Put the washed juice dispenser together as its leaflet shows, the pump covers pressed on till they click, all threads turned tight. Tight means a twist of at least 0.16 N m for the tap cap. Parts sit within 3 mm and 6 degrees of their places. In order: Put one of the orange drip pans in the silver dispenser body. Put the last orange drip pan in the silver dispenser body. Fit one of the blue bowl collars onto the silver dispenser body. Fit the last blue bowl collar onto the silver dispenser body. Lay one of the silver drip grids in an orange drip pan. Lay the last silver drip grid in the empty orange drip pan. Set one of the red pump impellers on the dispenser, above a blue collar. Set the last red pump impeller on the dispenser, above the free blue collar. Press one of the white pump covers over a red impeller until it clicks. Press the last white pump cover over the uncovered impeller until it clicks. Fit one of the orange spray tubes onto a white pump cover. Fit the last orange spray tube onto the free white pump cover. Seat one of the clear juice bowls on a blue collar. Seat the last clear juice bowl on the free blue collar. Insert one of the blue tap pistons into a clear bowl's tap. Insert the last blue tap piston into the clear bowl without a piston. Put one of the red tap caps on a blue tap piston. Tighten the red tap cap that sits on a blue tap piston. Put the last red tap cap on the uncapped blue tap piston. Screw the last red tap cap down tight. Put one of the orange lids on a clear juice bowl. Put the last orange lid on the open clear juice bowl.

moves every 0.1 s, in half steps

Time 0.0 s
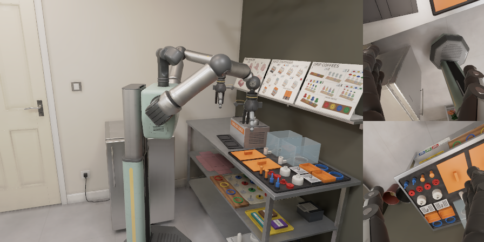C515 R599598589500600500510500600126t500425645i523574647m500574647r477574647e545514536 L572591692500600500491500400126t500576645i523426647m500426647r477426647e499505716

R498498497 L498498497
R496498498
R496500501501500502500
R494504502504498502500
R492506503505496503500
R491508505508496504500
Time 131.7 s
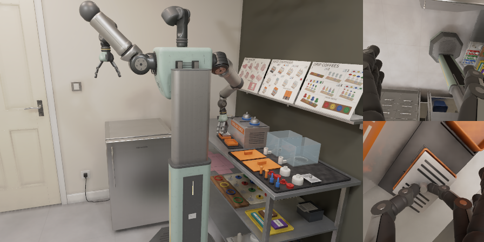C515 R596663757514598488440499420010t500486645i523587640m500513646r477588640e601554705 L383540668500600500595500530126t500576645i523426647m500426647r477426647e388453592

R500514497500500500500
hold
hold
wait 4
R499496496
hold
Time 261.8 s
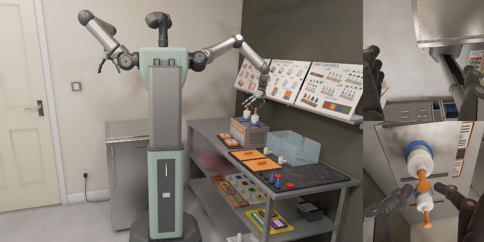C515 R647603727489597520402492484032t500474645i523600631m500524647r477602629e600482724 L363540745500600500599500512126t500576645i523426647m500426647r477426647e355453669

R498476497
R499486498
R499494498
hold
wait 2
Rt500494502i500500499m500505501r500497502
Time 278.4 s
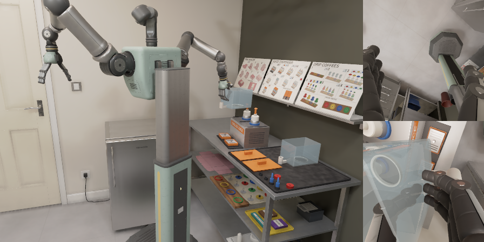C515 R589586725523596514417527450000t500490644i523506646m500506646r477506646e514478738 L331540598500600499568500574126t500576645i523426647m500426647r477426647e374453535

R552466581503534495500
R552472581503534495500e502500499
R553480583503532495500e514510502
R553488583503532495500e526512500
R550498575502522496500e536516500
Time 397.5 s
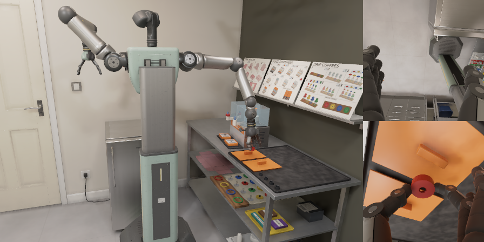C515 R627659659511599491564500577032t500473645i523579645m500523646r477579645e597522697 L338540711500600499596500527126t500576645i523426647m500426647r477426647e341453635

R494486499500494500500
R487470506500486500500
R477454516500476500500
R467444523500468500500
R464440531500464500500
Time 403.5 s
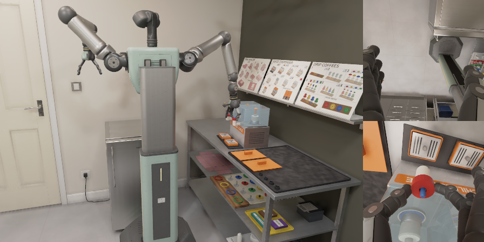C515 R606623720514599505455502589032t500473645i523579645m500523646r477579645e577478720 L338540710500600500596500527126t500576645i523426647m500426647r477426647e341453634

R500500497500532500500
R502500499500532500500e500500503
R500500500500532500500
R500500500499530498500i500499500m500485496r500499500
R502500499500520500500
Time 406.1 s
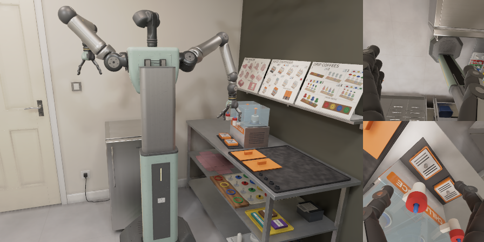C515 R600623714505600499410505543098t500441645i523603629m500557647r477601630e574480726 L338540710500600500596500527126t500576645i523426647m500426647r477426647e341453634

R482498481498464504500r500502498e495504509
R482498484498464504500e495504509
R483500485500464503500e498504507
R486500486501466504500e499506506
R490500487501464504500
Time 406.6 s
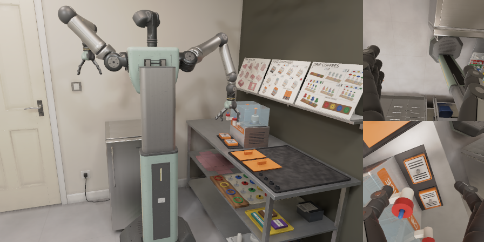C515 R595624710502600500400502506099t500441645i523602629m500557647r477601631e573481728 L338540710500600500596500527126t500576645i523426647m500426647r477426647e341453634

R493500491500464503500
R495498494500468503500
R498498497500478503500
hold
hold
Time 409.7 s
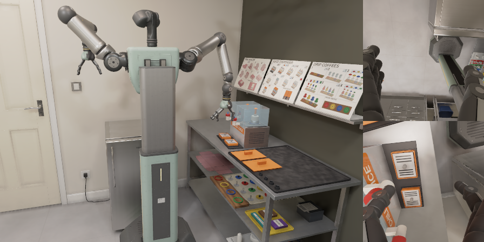C515 R586624715500600499401500485094t500446646i523602629m500558647r477601631e569480731 L338540710500600500596500527126t500576645i523426647m500426647r477426647e341453635

R514502537t500499500
R524500527t500497500
R534500517t500495499
R541500503t500492499
R541500490t500490498
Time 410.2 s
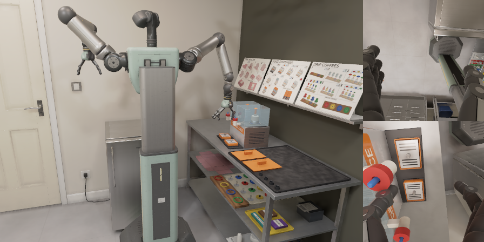C515 R591624723499600500402499482091t500449646i523602629m500558647r477601631e569480732 L338540710500600500596500527126t500576645i523426647m500426647r477426647e341453634

R538500477t500488498
R528500465t500489498
R518498455t500492499e511508494
R502498458e506504498
R487498462t500501500e503504500
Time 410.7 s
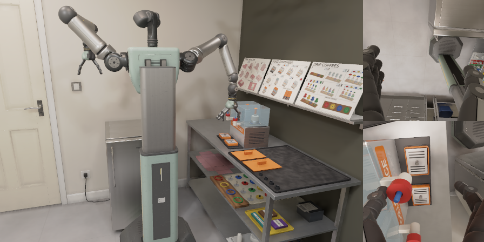C515 R598625716500600499402499482106t500434644i523602629m500558647r477601631e572482730 L339540710500600500596501527126t500576645i523426647m500426647r477426647e341453634

R476498470t500503500
R469498481t500505501
R467498493t500505501
R467498503t500506501
R468498515t500507501
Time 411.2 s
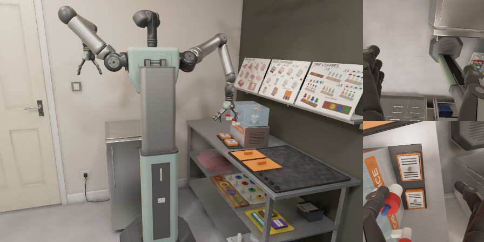C515 R591625712500600499401500483105t500434644i523602629m500558647r477601630e571481730 L338540710500600500596500527126t500576645i523426647m500426647r477426647e341453634

R473498527t500508502
R484500541t500507501
R497500548e486500514
R515502542e490502510
R525502529t500497500
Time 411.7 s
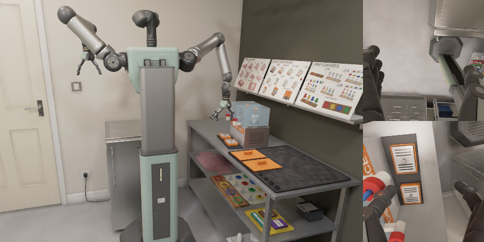C515 R587625720500600499401500484092t500447645i523602629m500558647r477601630e568480732 L337540710500600500596500527126t500576645i523426647m500426647r477426647e341453634

R535500518t500494500
R541500503t500492500
R541500490t500491499
R537500479t500491499
R530500464t500491498
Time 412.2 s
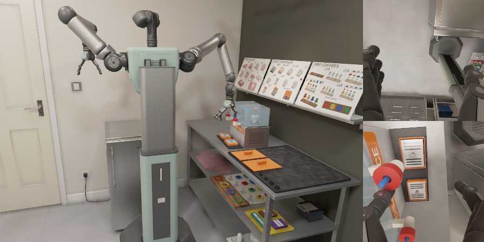C515 R594625723499600501402500481096t500444646i523602629m500558647r477601630e571481731 L338540710500600500596500527126t500576645i523426647m500426647r477426647e341453634

R518500455t500494499
R502498458
R489496463t500501500e503504500
R478498469t500504500e498502504
R471498480t500505501e497500502
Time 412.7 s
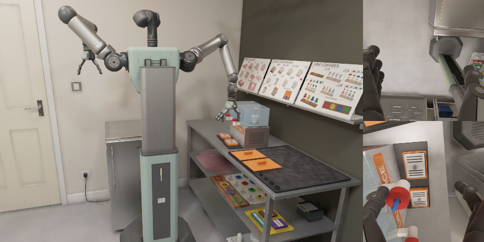C515 R596625714500600500402500483105t500434644i523602629m500558647r477601630e573482729 L338540710500600500596500527126t500576645i523426647m500426647r477426647e341453634

R481498489t500506501
Rt500506501
Rt500507501
Rt500507501
R496498498t500507501
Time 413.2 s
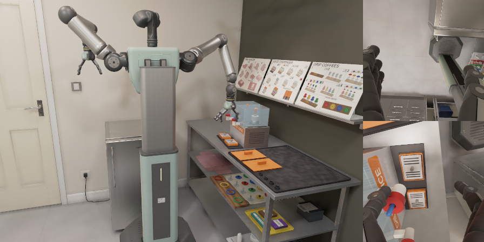C515 R593625712500600499401500483102t500438644i523602629m500558647r477601630e572482730 L338540710500600500596500527126t500576645i523426647m500426647r477426647e341453634

hold
Rt500506501
hold
Rt500505501
hold
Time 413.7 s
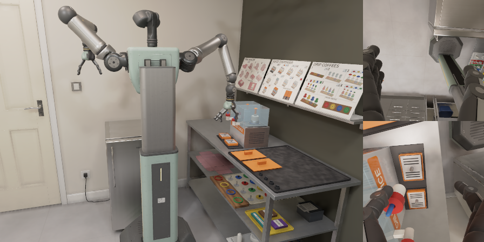C515 R593625712500600499401500483099t500441645i523602629m500558647r477601630e572482730 L338540710500600500596500527126t500576645i523426647m500426647r477426647e341453634

Rt500504501
hold
R484500505t500503501
R467500510
R465500523
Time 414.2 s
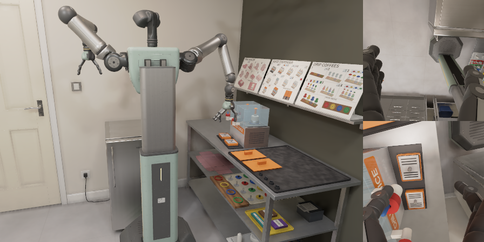C515 R590625712500600499401500484098t500442645i523602629m500558647r477601630e571482730 L338540710500600500596500527126t500576645i523426647m500426647r477426647e341453634

R475500536
R485500535t500501500
Rt500496500
Rt500495499
Rt500494499
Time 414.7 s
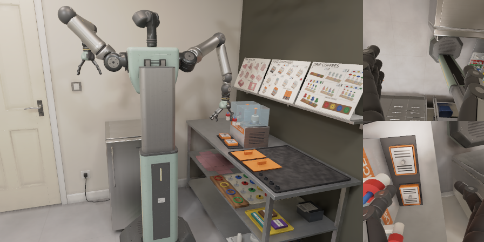C515 R586625718500600499401500483094t500445646i523602629m500558647r477601630e570480731 L338540711500600499596500527126t500576645i523426647m500426647r477426647e341453634

Rt500494499
R502498496t500494499
Rt500493499
Rt500493498
R504498502t500492498
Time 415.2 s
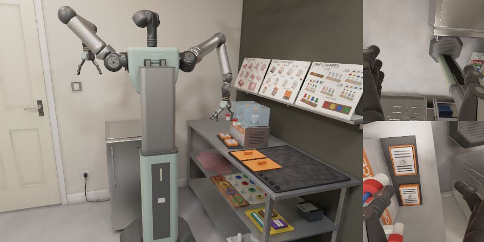C515 R586625717499600500402499483097t500443646i523602629m500558647r477601630e570480731 L338540710500600500596500527126t500576645i523426647m500426647r477426647e341453634

R505500506
R507500509t500492498
R510500510
R513500513t500491498
R514500512
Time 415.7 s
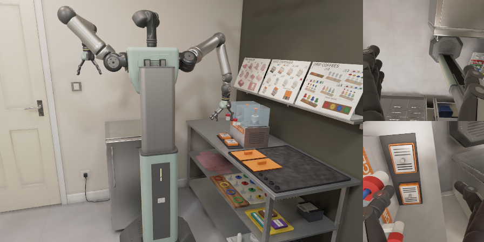C515 R586625719499600500401499483096t500444645i523602629m500558647r477601630e569480731 L338540710500600500596500527126t500576645i523426647m500426647r477426647e341453634

R517500509t500489497e495502507
R519500508t500488497
R522500505t500487497
R520498502
R501500494t500486497
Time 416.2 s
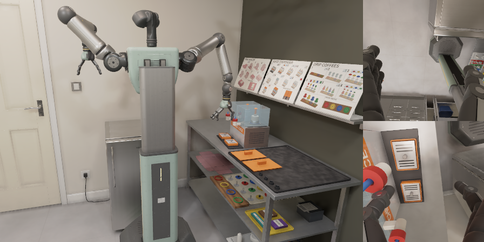C515 R588625722499600500402499482098t500441645i523602629m500558647r477601630e569481732 L338540710500600500596500527126t500576645i523426647m500426647r477426647e341453634

hold
hold
Rt500495499
Rt500496499
Rt500497500
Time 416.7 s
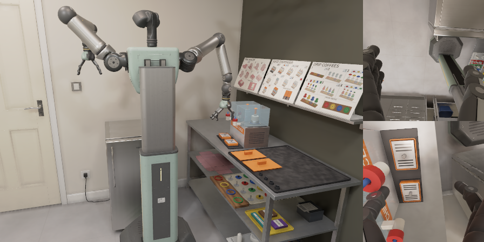C515 R587626722499600500402499482105t500435643i523602629m500558647r477601630e569480732 L338540710500600500596500527126t500576645i523426647m500426647r477426647e341453634

R502498493t500504501m500498500r500501499
R496498498t500510502m500495500
R490498500t500513501m500491500
R487498500t500513501m500489500
R489496493t500509500m500489500
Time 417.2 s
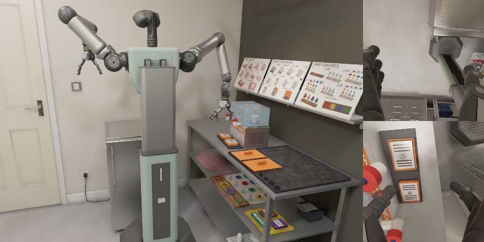C515 R586625722500600500402500483087t500446645i523602629m500550647r477601631e568480732 L338540710500600500596500527126t500576645i523426647m500426647r477426647e341453634

R493496485t500506500m500489500
R497498477500502500500t500505500m500488500
R500498472500506500500t500507500m500489500
R508498471500512500500t500508500m500495500
R515498470500520500500t500509500m500496500e511506491
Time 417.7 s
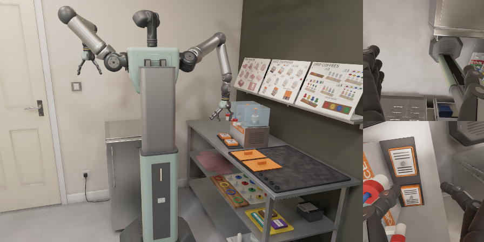C515 R586625716500600499401500489062t500455645i523602629m500535647r477601631e570480731 L338540710500600500596500527126t500576645i523426647m500426647r477426647e341453634

R523498474500528500500t500509500e513506490
R530498484500534500500t500505500e514504486
R538498490500536500500i500499501m500494499r500501499e516504485
R542500495500538500500i500500499m500499500r500502498e516504485
R542500502500538500500t500503500e514504486
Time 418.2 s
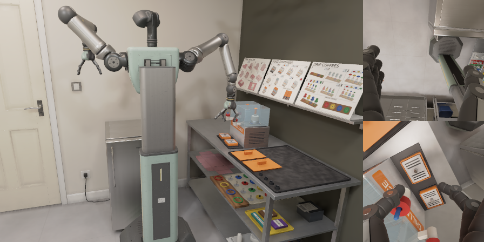C515 R595625713499600500403500523052t500461645i523601630m500531647r477600631e574481727 L338540710500600500596500527126t500576645i523426647m500426647r477426647e341453634

R542498508500538500500i500500499m500498500r500502498e512502486
R540498512500538500500t500507499i500498502m500491498r500500499e512500486
R534498514500538500500t500502500i500501500m500501500r500502498e510502490
R527498514500538500500t500502500i500500501r500504496
R518498516500538500500i500501499r500503498
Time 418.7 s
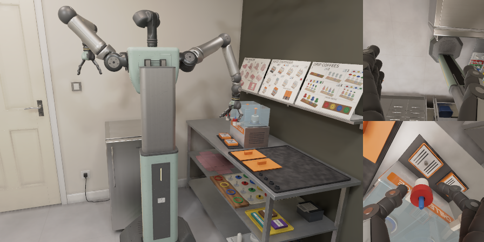C515 R605625717499600500417499556048t500465645i523602629m500531647r477599633e577482723 L338540710500600500596500527126t500576645i523426647m500426647r477426647e341453634

R513496513499538498500
R509496508500536497500r500504496
R505498506502530499500i500503497m500501500r500503497
R502498506500524500500i500504496r500502498
R500498503500514500500i500504496
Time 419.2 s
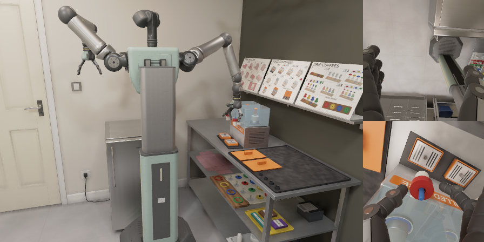C515 R607625720500600500436500577050t500465645i523599632m500533647r477602629e579481721 L338540710500600500596500527126t500576645i523426647m500426647r477426647e341453634

R500498500500506500500
hold
hold
Rt500501500i500504497m500499500
Rt500505500m500495500
hold
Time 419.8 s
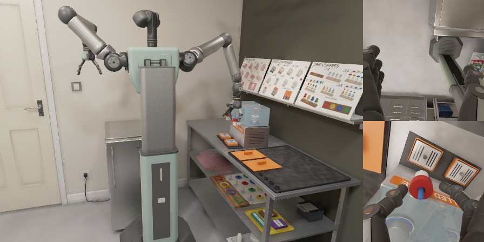C515 R607625720500600500437500578048t500466645i523601631m500532647r477602629e579481720 L338540710500600500596500527126t500576645i523426647m500426647r477426647e341453634

Rt500505500m500495500
Rt500505500m500495500
Rt500505500m500495500
Rt500500499m500495500
Rt500499500m500495500
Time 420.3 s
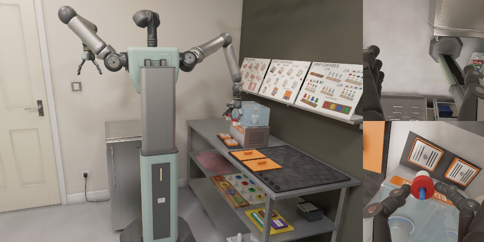C515 R607625720500600500437500578036t500471645i523602629m500525647r477602629e579481720 L338540710500600500596500527126t500576645i523426647m500426647r477426647e341453634

Rm500498500
Rt500509498i500498501m500489496r500498501
Rt500518495i500496504m500477491r500494505
Rt500526491i500494505m500466484r500494505
Ri500494505r500494505
Ri500494505m500467484r500494505
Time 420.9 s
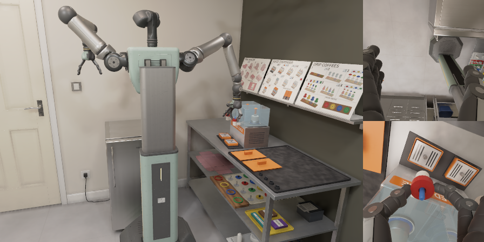C515 R607625720500600500437500578031t500473644i523597634m500522646r477597634e579481720 L338540710500600500596500527126t500576645i523426647m500426647r477426647e341453634

Ri500494505r500493505
Ri500493505r500493504
Rr500493504
Rr500493504
R498498497500506500500i500496502r500493504
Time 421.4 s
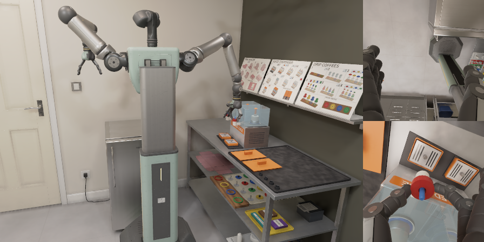C515 R607625720500600500438500578031t500473644i523589640m500522646r477586641e579481720 L338540710500600500596500527126t500576645i523426647m500426647r477426647e341453634

R497498500500514500500i500496502r500493504
R497496500500520500500i500496502r500493503
R497496500500522500500i500495503r500495503e498498501
R498498497500522500500
R496498498500520500500
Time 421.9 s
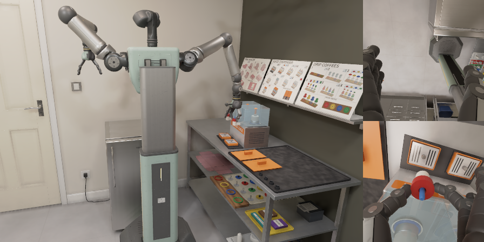C515 R606625721500600500453500588030t500473644i523582644m500522646r477579645e579481720 L338540710500600500596500527126t500576645i523426647m500426647r477426647e341453634

R496496498500516500500
R498498497500512500500
R498498497500508500500
R498496497500508500500
R497496500500508500500
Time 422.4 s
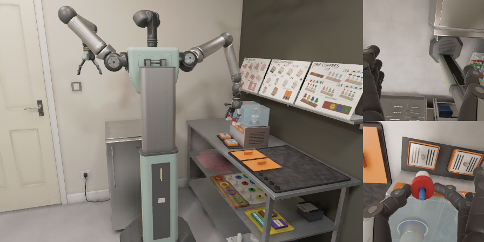C515 R606625721499600500461500592030t500473644i523581644m500522646r477578645e580480719 L338540710500600500596500527126t500576645i523426647m500426647r477426647e341453634

R497498500500508500500
R497498500500508500500
R499496498502508499500
R499496498502510499500
R497498500500510500500
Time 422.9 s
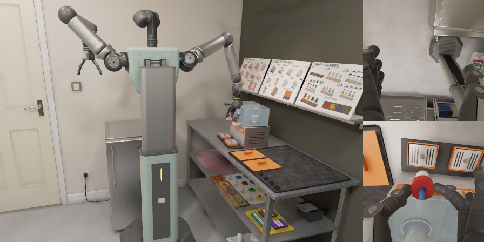C515 R606625721500600500467499594030t500473644i523581644m500522646r477578645e580480718 L338540710500600500596500527126t500576645i523426647m500426647r477426647e341453634

R497498500500508500500
R497496500500508500500
R499496498500508500500
R499498498500508500500
R497496500500510500500
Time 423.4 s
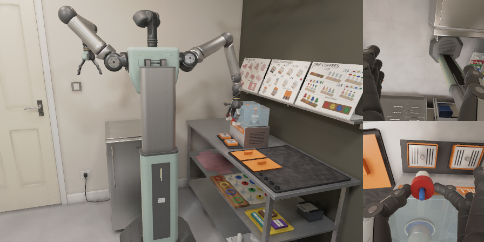C515 R606625721500600500473500596030t500473644i523581644m500522646r477578645e580480717 L338540710500600500596500527126t500576645i523426647m500426647r477426647e341453634

R497496500500510500500
R499498498500508500500
R498496497500508500500
R496496498500514500500
R499498498500500500500
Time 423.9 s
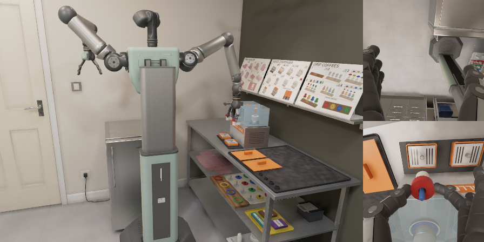C515 R606625721499600500480500598030t500473644i523581644m500522646r477578645e581480717 L338540710500600500596500527126t500576645i523426647m500426647r477426647e341453634

hold
hold
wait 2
R501498494
R501498492
hold
